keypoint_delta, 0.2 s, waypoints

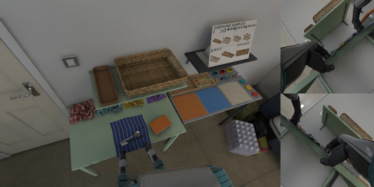R 108 1102 282, -38 61 70, -29 -79 53, 30, tips 15 25 125, 22 69 125, 4 69 125. L -59 1104 223, -12 61 79, 10 79 -60, 32, tips 15 -25 125, 21 -72 126, 4 -72 126. Base. Camera 1095, 5 81 58, 100 -6 0

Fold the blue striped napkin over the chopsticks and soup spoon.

R500502499498496503501504497t500505498i500498500m500499500 L499501502499494504501508494t501495500i500507498m500502500
